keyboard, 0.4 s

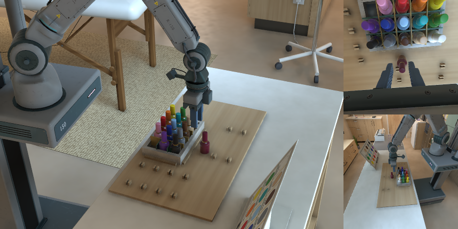R 55 914 1312, 0 100 0, 40 0 92, 32. Base. Camera 1043, -1 56 83, 100 3 0

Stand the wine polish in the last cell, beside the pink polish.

> d22 f11 s5
